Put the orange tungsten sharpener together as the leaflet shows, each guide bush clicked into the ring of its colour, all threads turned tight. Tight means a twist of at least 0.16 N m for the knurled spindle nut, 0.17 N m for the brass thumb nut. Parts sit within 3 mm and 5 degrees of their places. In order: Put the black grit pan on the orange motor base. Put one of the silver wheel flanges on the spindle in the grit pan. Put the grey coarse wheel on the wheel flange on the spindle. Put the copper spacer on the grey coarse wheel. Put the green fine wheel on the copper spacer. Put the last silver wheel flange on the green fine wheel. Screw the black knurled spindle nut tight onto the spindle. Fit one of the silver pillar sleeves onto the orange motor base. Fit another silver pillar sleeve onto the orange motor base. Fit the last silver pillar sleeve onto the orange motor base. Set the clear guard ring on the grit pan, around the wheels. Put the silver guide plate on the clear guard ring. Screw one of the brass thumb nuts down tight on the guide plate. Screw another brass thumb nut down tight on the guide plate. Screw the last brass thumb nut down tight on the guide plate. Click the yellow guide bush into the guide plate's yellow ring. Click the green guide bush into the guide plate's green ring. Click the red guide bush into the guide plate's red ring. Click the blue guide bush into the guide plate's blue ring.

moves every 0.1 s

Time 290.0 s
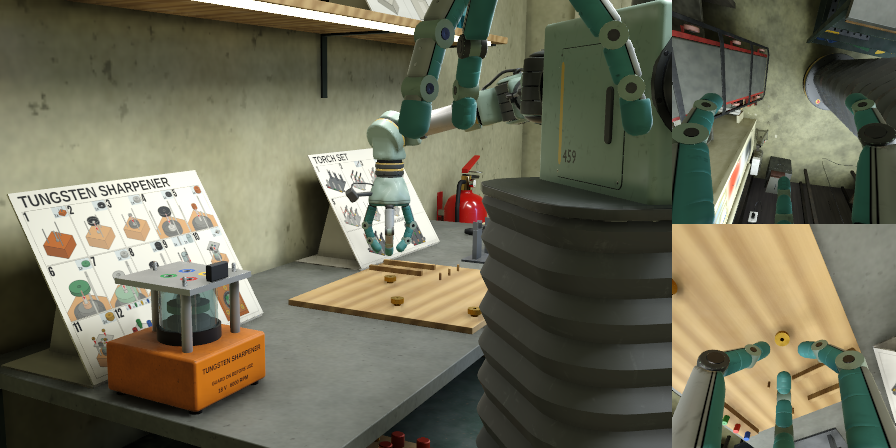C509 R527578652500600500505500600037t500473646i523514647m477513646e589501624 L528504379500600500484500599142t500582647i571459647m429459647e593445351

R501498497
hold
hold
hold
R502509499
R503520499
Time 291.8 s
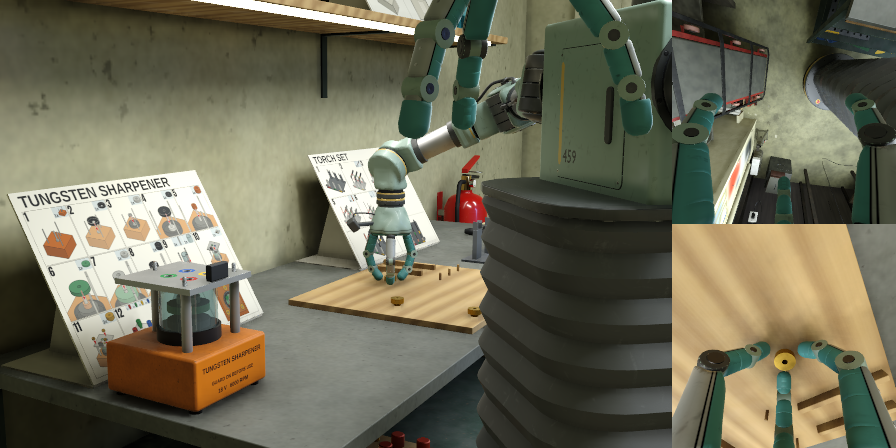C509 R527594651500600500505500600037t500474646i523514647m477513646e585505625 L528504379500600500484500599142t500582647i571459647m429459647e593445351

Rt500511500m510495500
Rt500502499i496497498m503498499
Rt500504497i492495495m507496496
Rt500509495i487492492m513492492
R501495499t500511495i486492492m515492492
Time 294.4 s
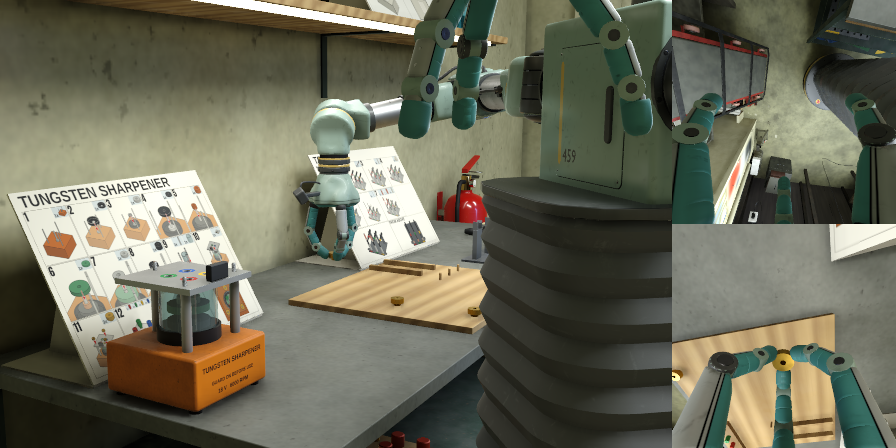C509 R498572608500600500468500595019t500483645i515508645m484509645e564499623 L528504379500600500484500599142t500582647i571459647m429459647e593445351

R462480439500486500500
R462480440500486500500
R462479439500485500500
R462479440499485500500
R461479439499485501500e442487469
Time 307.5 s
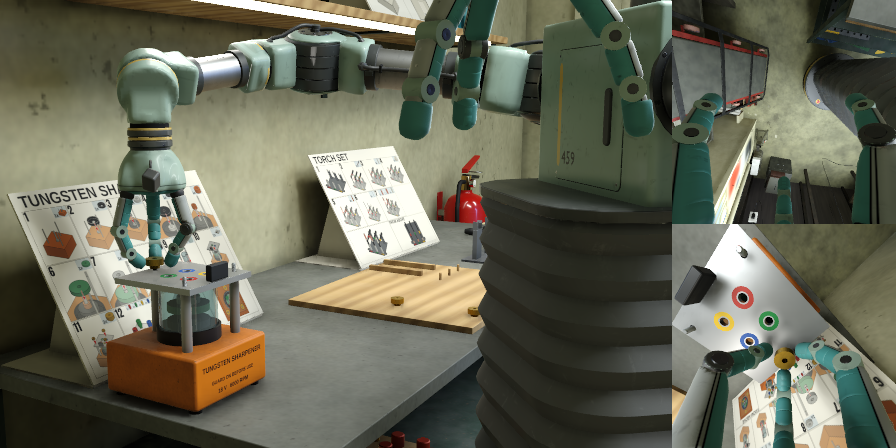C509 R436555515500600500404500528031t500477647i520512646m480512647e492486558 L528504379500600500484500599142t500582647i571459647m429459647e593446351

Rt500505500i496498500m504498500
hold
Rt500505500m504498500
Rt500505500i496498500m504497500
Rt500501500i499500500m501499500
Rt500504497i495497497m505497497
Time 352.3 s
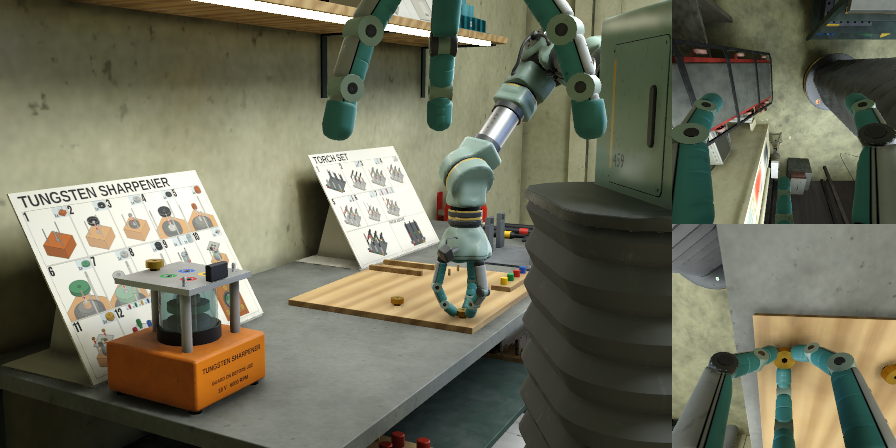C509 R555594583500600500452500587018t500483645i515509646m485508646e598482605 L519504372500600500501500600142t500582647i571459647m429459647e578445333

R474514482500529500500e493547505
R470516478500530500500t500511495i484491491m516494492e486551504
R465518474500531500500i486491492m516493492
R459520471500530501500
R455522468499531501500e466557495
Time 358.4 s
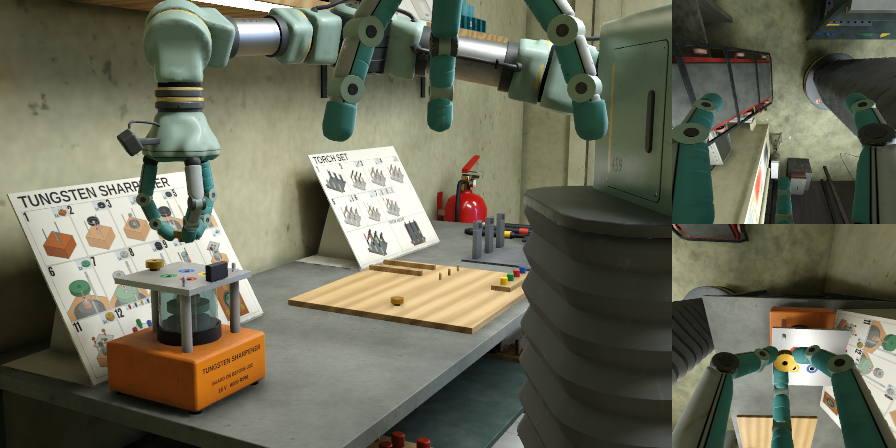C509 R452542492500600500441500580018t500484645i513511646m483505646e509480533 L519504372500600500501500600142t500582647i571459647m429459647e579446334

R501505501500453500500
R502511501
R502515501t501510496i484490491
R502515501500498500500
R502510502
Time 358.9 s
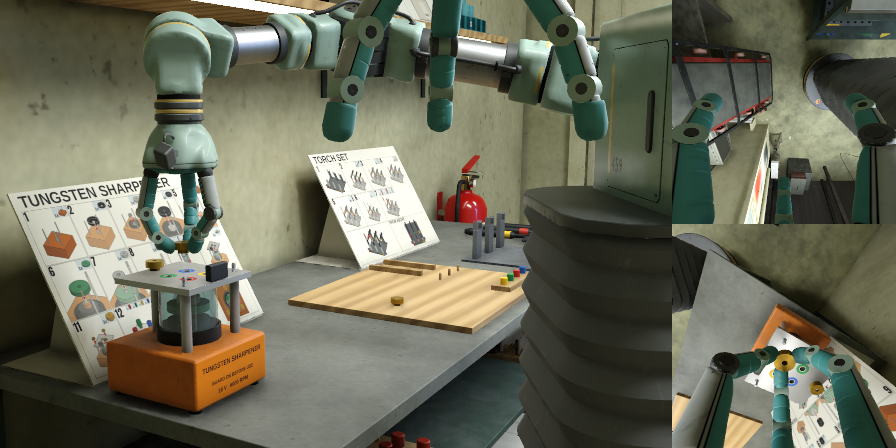C509 R451547491500600500413500550018t500484646i513511646m483505646e509482533 L519504372500600500501500600142t500582647i571459647m429459647e579446334

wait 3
Rt501511495
hold
R501499501
hold
hold
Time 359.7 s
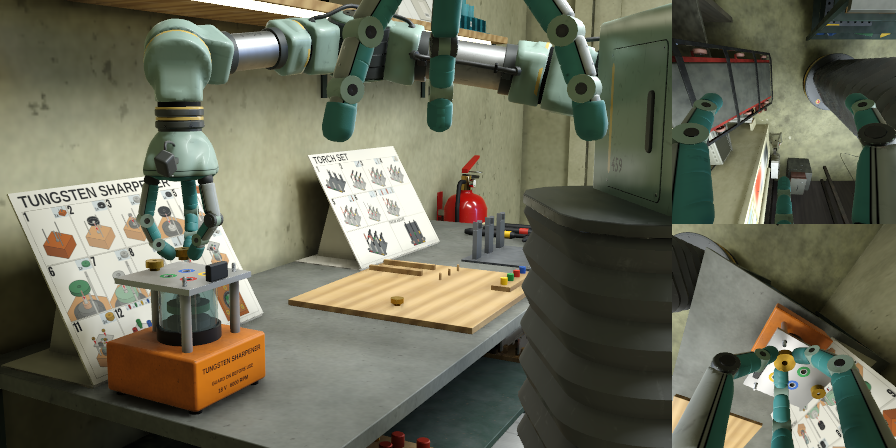C509 R451548492500600500413500550018t500484646i513511646m483505646e509482533 L519504371500600500501500600142t500582647i571459647m429459647e579446334

hold
R502504499
R501509497
R501511496
R501509498
hold
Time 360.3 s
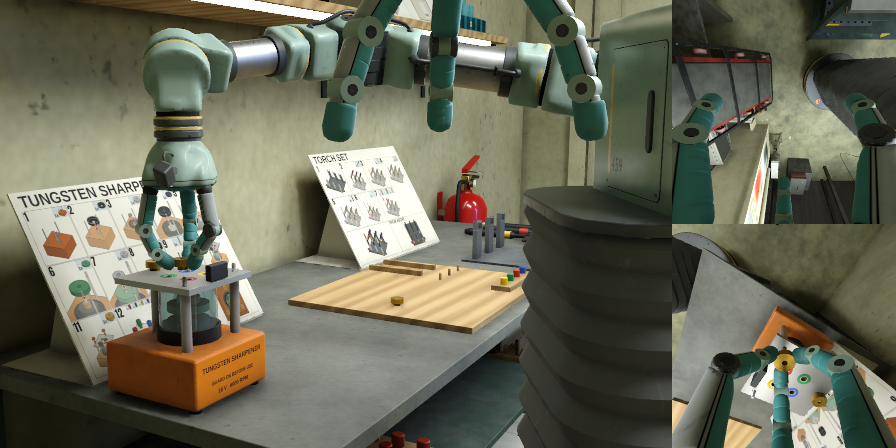C509 R451551490500600500413500550018t500484646i513511646m483505646e508484532 L519504371500600500501500600142t500582647i571459647m429459647e579446334

hold
hold
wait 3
R502498502t501510495
Rt501510495
Rt501510495
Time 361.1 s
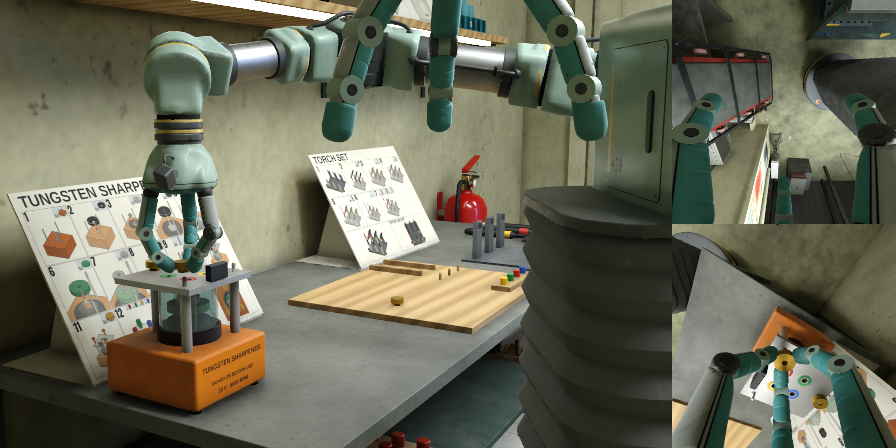C509 R451552491500600500413500550018t500484646i513511646m483505646e508485533 L519504371500600500501500600142t500582647i571459647m429459647e579446334

Rt501511495
Rt501511495
Rt501510495
Rt501510495
Rt501510495
Rt501510495
Rt501510495
Rt501510495
Rt501510495
Rt501510495
Rt501510495
Rt501510495
Rt501510494
R502500501t501510494
R502501501t501510495
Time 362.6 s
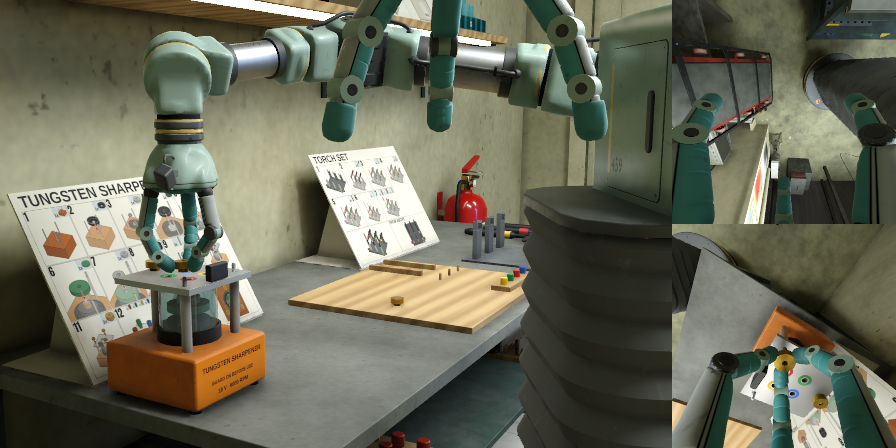C509 R451552491500600500413500550018t500484645i513511646m483505646e508485533 L519504371500600500501500600142t500582647i571459647m429459647e579446334

R502503501t501510495
R502504501t501510495
R502505501t501510495
R502505501t501510495i484490490
Rt501510495
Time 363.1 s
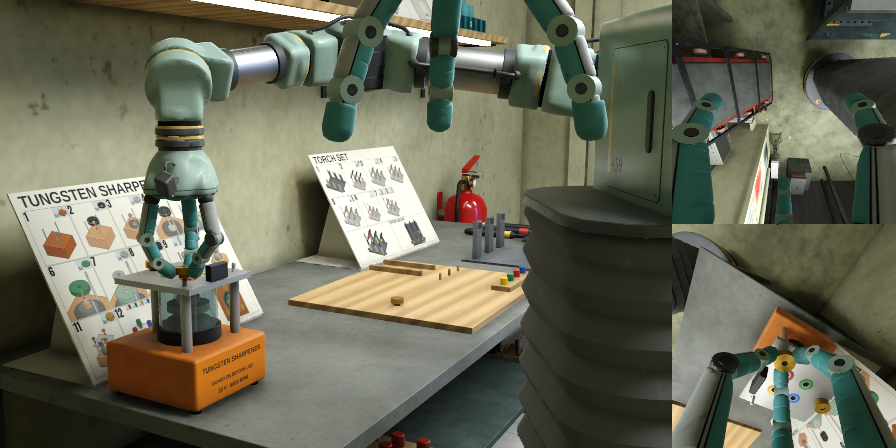C509 R451554490500600500413500550018t500484645i513511645m483505646e508486533 L519504371500600500501500600142t500582647i571459647m429459647e579446334

Rt501510495
Rt501510495i485491491
Rt501510495
Rt501510495m516495492
Rt501510495i485490491
R501499502t501510495
R501495502t501510495
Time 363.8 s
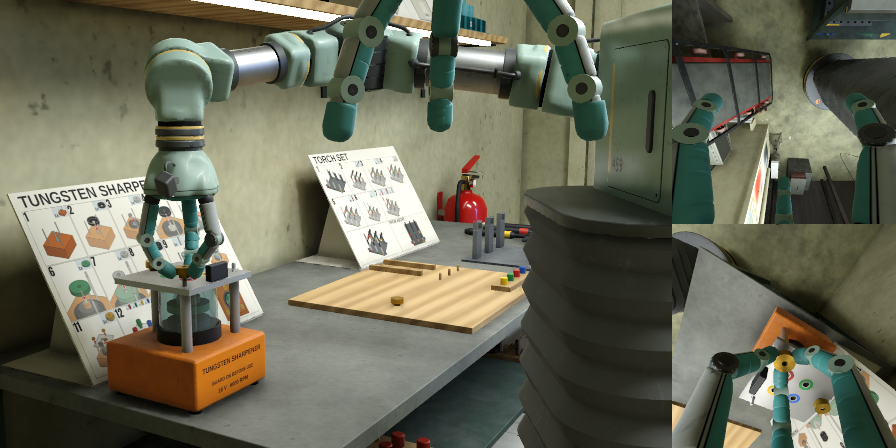C509 R452554490500600500413500550018t500484645i513511645m483505646e508486533 L519504371500600500501500600142t500582647i571459647m429459647e579446334

R501492501t501510495
R502492501t501510495
R502493501t501510495
Rt501510495
R502497501t501510495
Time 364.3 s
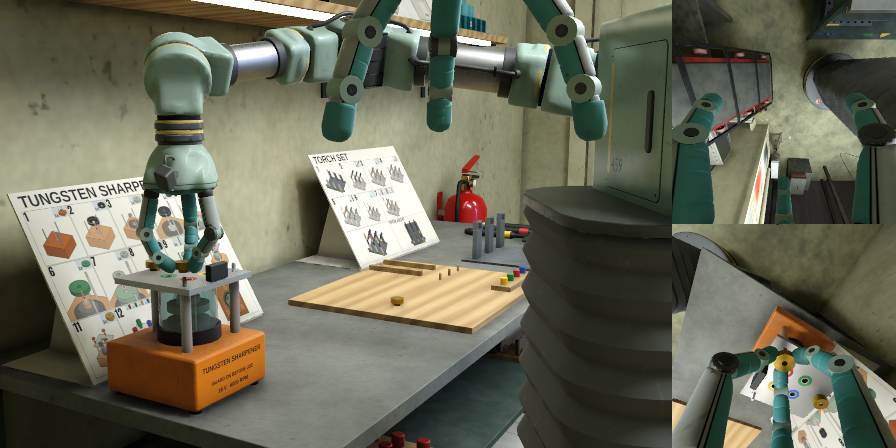C509 R451552491500600500413500550018t500484645i513511645m483505646e508485533 L519504371500600500501500600142t500582647i571459647m429459647e579446334

Rt501510495
Rt501510495
Rt501510495
Rt501510495
Rt501510495
Rt501510495
Rt501510496
Rt501510496
Rt501510496
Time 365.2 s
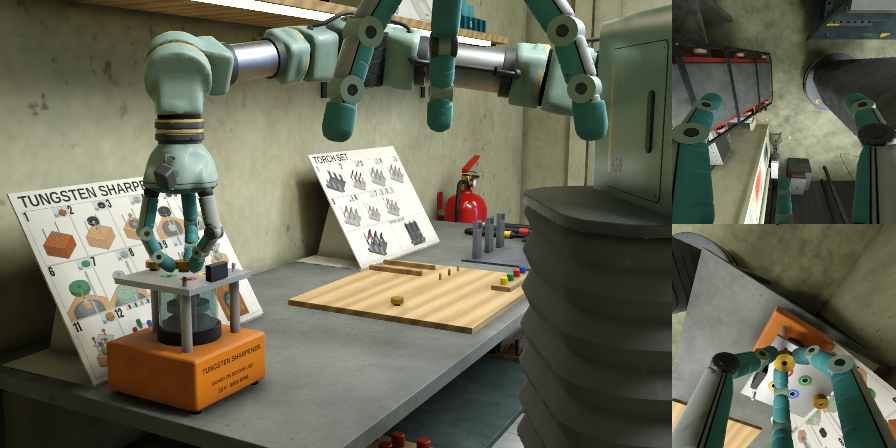C509 R451552491500600500413500550018t500484646i513511645m483505646e508485533 L519504371500600500501500600142t500582647i571459647m429459647e579446334

Rt501510495i484490491
Rt501510495
Rt501510495
Rt501510495
R501501501t501510495
R501502501t501510495
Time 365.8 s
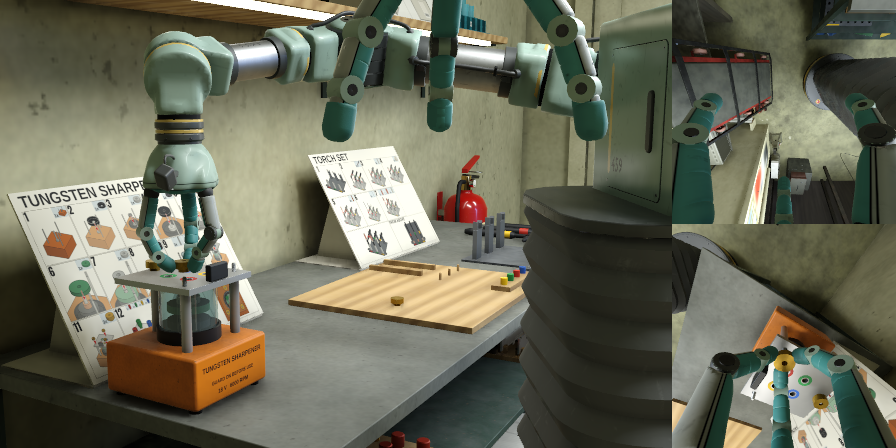C509 R451552491500600500413500550018t500484646i513511645m483505646e508485533 L519504371500600500501500600142t500582647i571459647m429459647e579446334

R501504501t501510495
R502505501t501510495
R502505501t501510495m516495493
R502504501t501510495
Rt501510495
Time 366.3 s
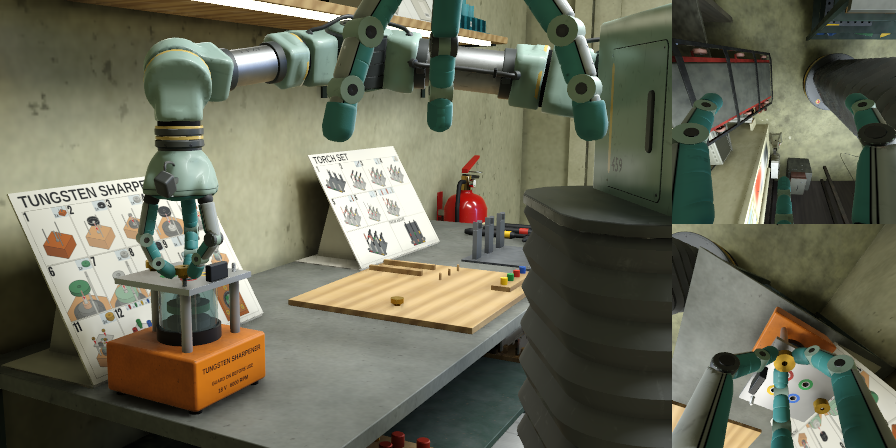C509 R451554490500600500413500550018t500484645i513511645m483505646e508486533 L519504371500600500501500600142t500582647i571459647m429459647e579446334

Rt501510495
Rt502510495i485490491
Rt502510495
Rt502510495
Rt502510496
R502497501t502510495i485489491
R502493501t502510495
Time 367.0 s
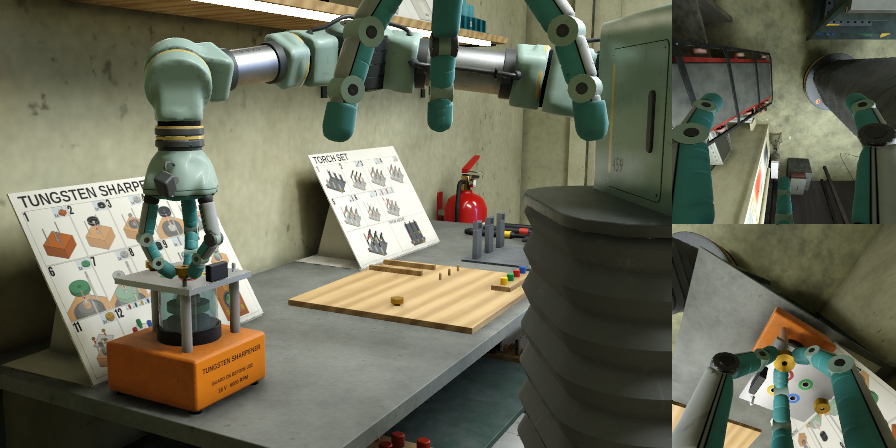C509 R451554490500600500413500550018t500484646i513511645m483505646e508486533 L519504371500600500501500600142t500582647i571459647m429459647e579446334

R501492501t502510495
R501493501t502510495
Rt502510495
Rt502510495
Rt502510495
R502498502t502510495
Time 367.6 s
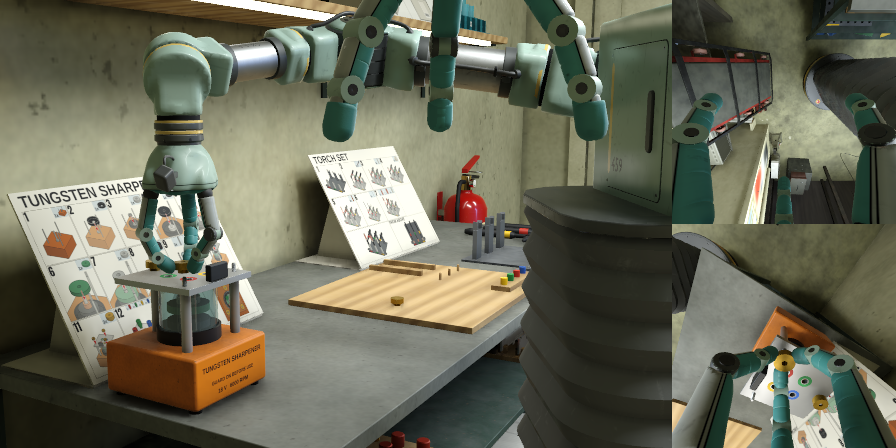C509 R451552490500600500413500550018t500484646i513511645m483505646e508485533 L519504371500600500501500600142t500582647i571459647m429459647e579446334

Rt502510495
Rt502510495
Rt502510495
Rt502510495i484490491
Rt502510495
Rt502510495
Rt502510495
Rt502510495m516495492
Rt502510495
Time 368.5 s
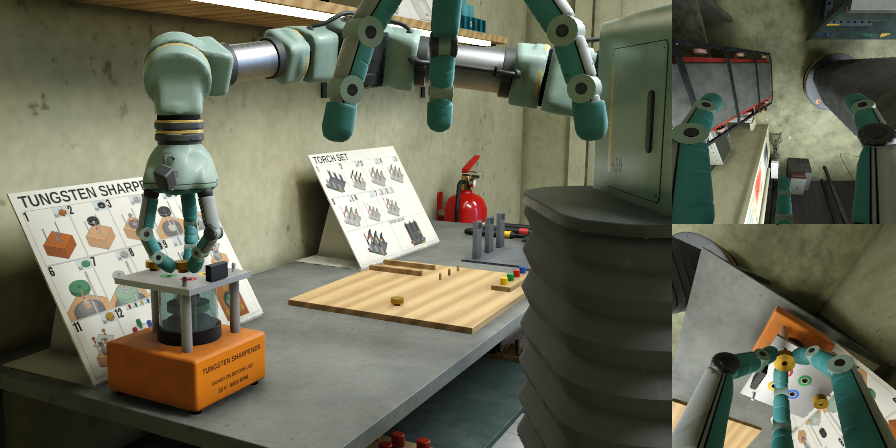C509 R451552491500600500413500550018t500484645i513512645m483505646e508485533 L519504371500600500501500600142t500582647i571459647m429459647e579446334

Rt502510495
Rt502510495
R501500501t502510495
R501501500t502510495
R501503500t502510495
R502504501t502510495
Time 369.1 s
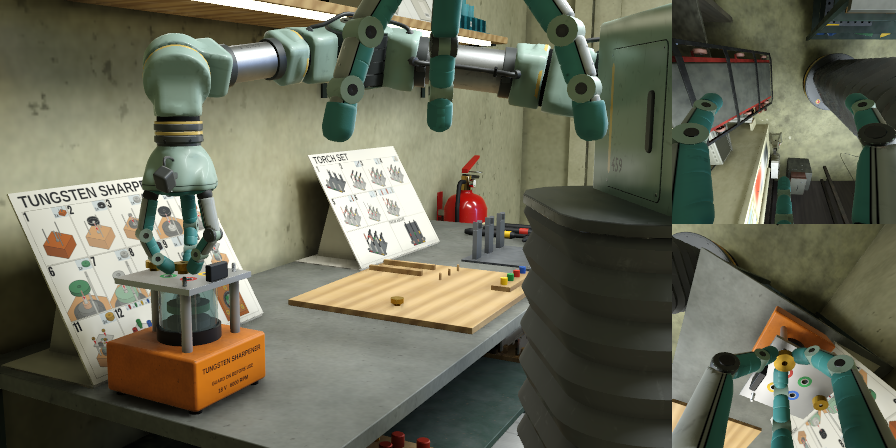C509 R451553490500600500413500550018t500484645i513512645m483505646e508485532 L519504371500600500501500600142t500582647i571459647m429459647e579446334

R502504501t502510495
R502504501t502510495
Rt502510495
Rt502510495i485489491
Rt502510495
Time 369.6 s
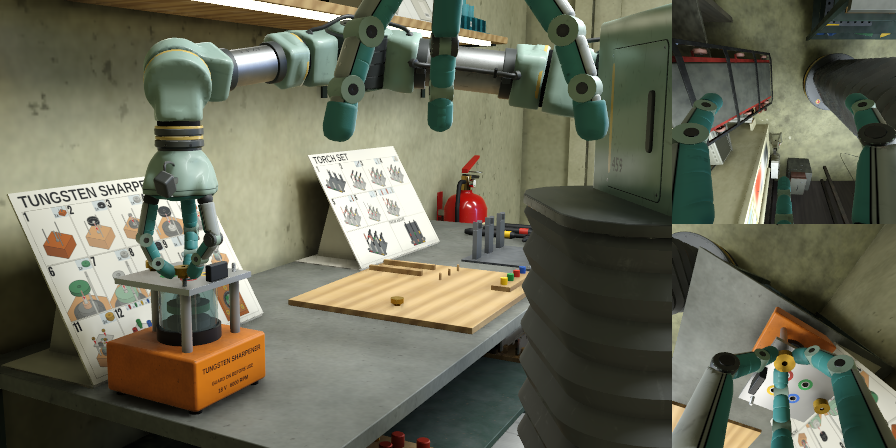C509 R451554490500600500413500550018t500484645i513512645m483505646e508486533 L519504372500600500501500600142t500582647i571459647m429459647e579446334

Rt502510495
Rt502510495
Rt502510495
R502499501t502510495
R502495501t502510495i485490491
R502492501t502510495
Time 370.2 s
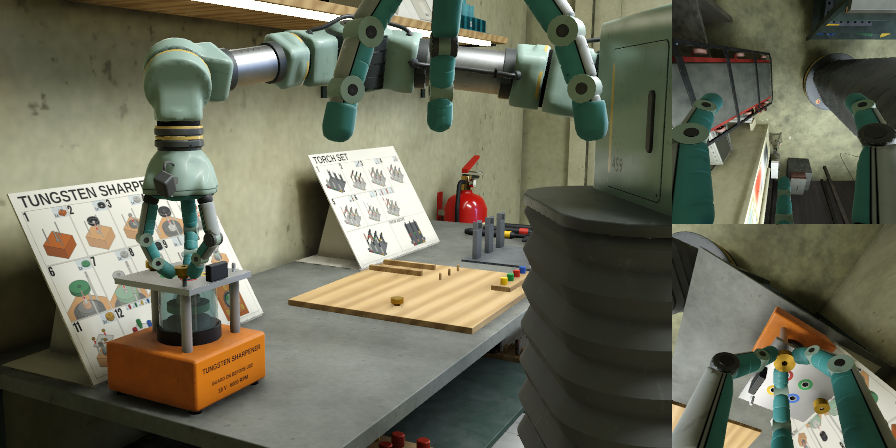C509 R451554490500600500413500550018t500484645i513511645m483505646e508486532 L519504371500600500501500600142t500582647i571459647m429459647e579446334

R502492501t502510495
R502493500t502510495
Rt502510495
Rt502510495
Rt502510495
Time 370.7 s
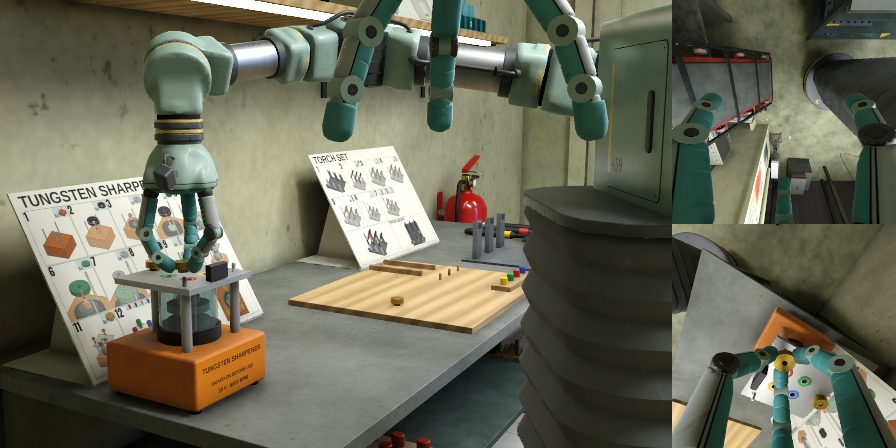C509 R451552490500600500413500550018t500484645i513511645m483505646e508485532 L519504371500600500501500600142t500582647i571459647m429459647e579446334

Rt502510495
Rt502510495
Rt502510495
Rt502510495
Rt502510495
Rt502510495
Rt502510495
Rt502510495
Rt502510495
Rt502510495m516496493
Rt502511495
R501500502t502511495
R501501503t502510495m516495493
R501503504t502510495
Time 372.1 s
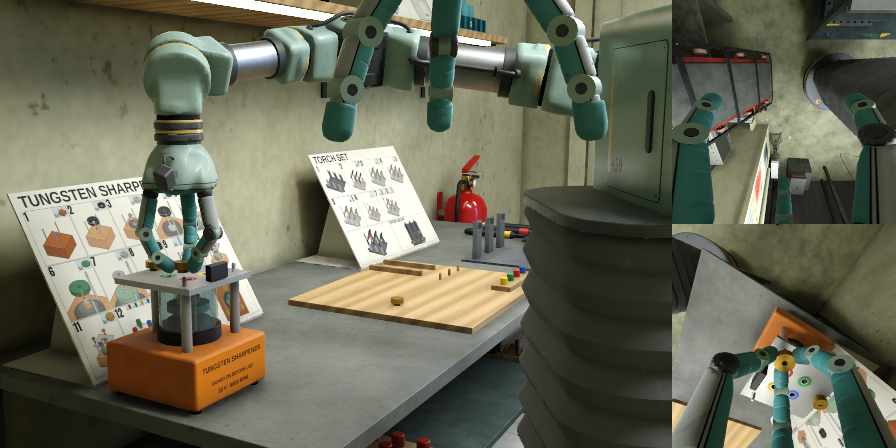C509 R451552490500600500413500550018t500484645i513511645m483506646e508485532 L519504371500600500501500600142t500582647i571459647m429459647e579446334

R502504503t502510495
R502505502t502510495e498509498
R502506501t502510495
Rt502510495m516495492
Rt502510495
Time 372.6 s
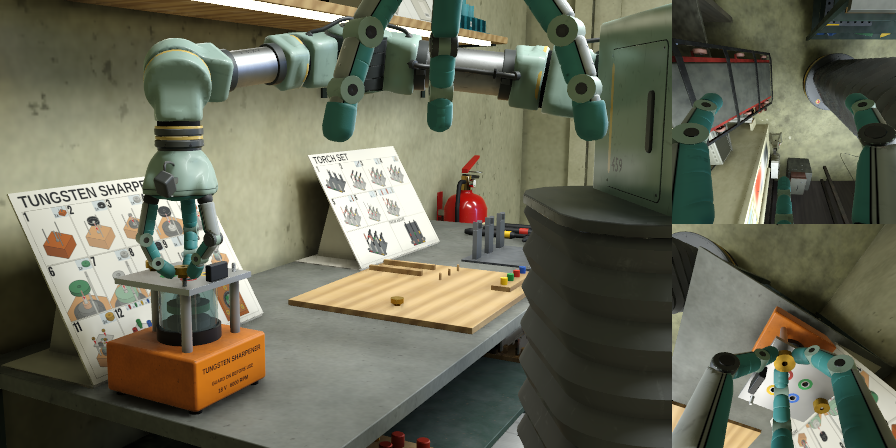C509 R451554491500600500413500550018t500484645i513511645m483506646e508487533 L519504371500600500501500600142t500582647i571459647m429459647e579446334

R502503501t502510495
Rt502510495
Rt502510495
Rt502510495
R501502502t502510495m515495493
R501498502t502510495
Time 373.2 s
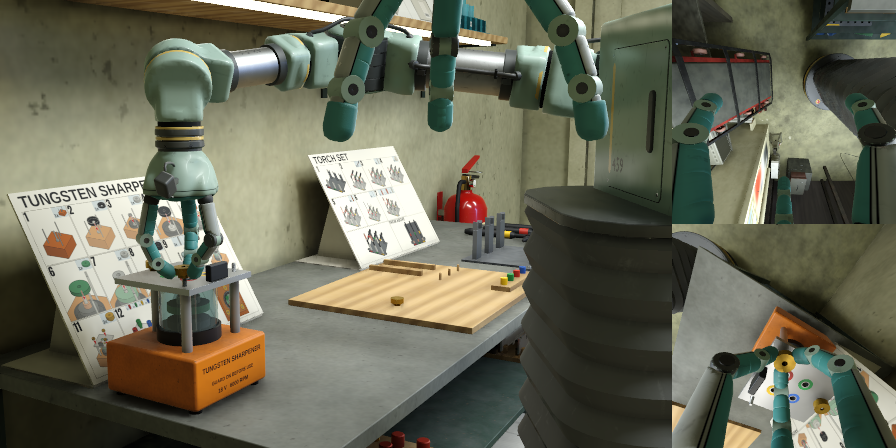C509 R451554491500600500413500550018t500484645i513511645m483505645e508487533 L519504371500600500501500600142t500582647i571459647m429459647e579446334

R502494502t502511495
R502493501t502511495
R502493501t502511495
Rt502511495
Rt502511495
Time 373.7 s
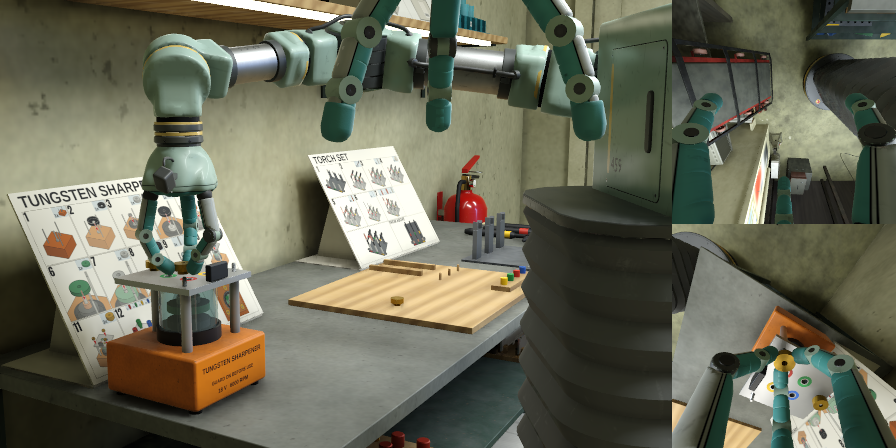C509 R451552491500600500413500550018t500484645i513511645m483505646e508486533 L519504372500600500501500600142t500582647i571459647m429459647e579446334

Rt502511495
Rt502511495
Rt502511495
Rt502511495
Rt502511495
Rt502511495
Rt502511495
Rt502511495
Rt502511495
Rt502511494
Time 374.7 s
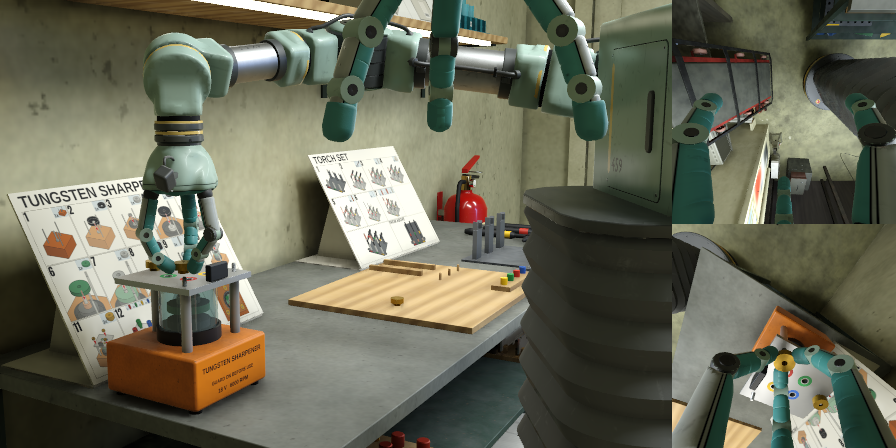C509 R451552491500600500413500550018t500484646i513511645m483505646e508486533 L519504371500600500501500600142t500582647i571459647m429459647e579446334

Rt502511494
Rt502511494
Rt502510495
R502500501t502510495
R502501502t502510495
R502503502t502511495m516496493
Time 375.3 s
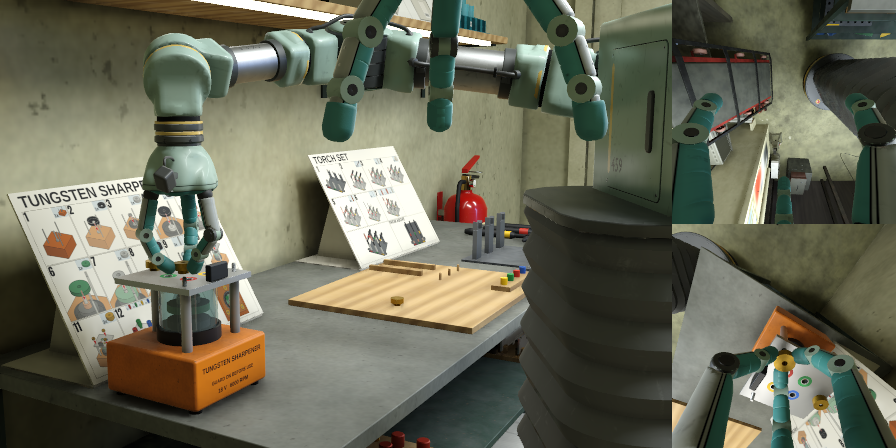C509 R451553491500600500413500550018t500484645i513511645m483505646e508486533 L519504371500600500501500600142t500582647i571459647m429459647e579446334

R502504502t502511495
R502505501t502510495
R502505501t502510495
Rt502510495m516495493
Rt502510495
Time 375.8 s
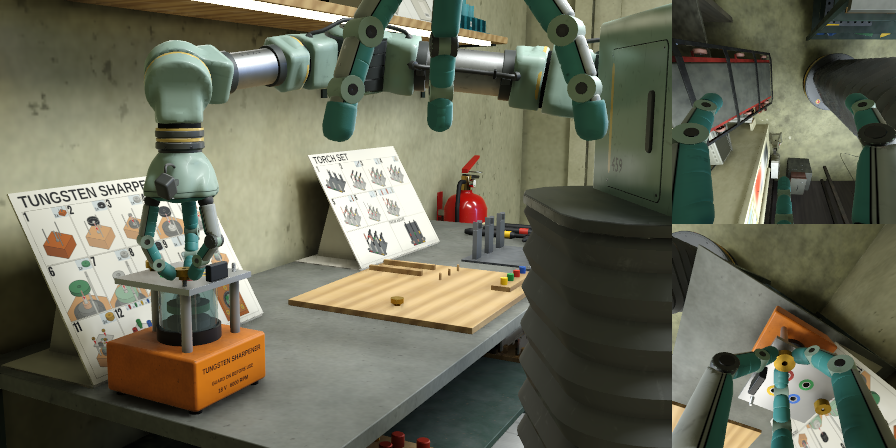C509 R451554491500600500413500550018t500484645i513511645m483506646e508487533 L519504372500600500501500600142t500582647i571459647m429459647e579446334

Rt502510495
Rt502510495
Rt502510495
Rt502510495
R501500501t502510495
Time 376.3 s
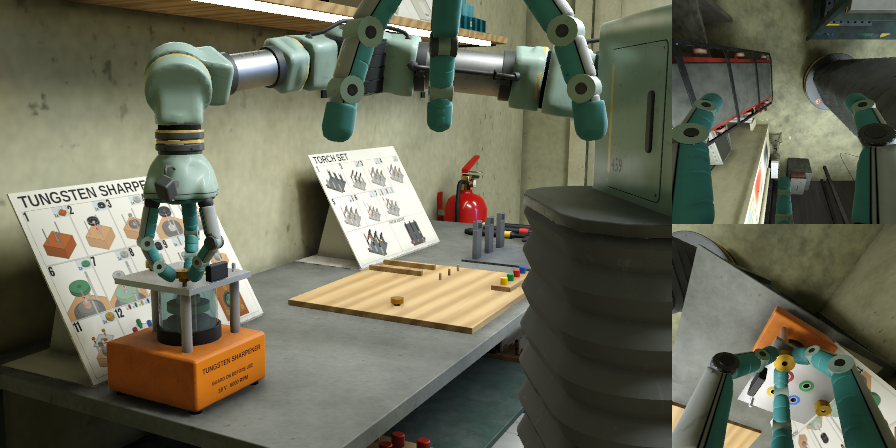C509 R451555491500600500413500550018t500484645i513511645m483506646e508487533 L519504372500600500501500600142t500582647i571459647m429459647e579446334

R501501501t502510495
R501502501500512500500t502510495
R501501501500534500500t502510495m516495492
R501500500500556500500t502510495
R501499500500569500500t502511495
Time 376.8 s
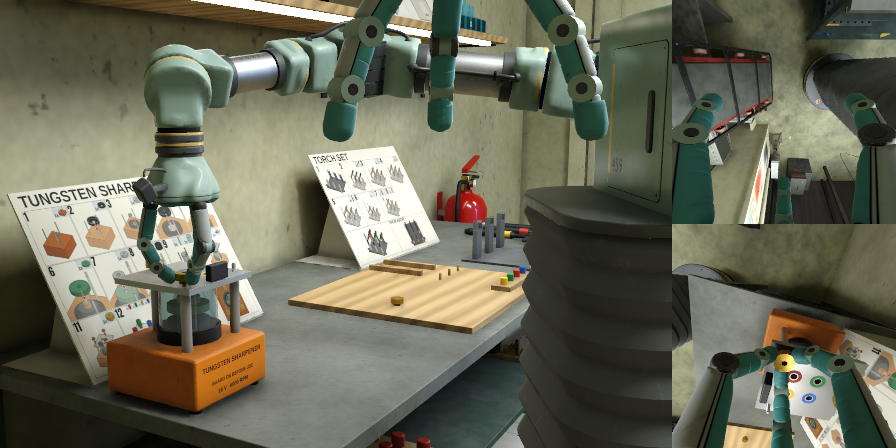C509 R451556491500600500438500578018t500484645i513511645m483506646e508488533 L519504372500600500501500600142t500582647i571459647m429459647e579446334

R501499501500573500500t502511495
R501499501499574500500t502511495m515493492
R501500500499574501500t502512494i485493492m511485492
R502500500500575501500t502512494m504479494e499513500
R503501499500575501500t502514493i488493493m498477496
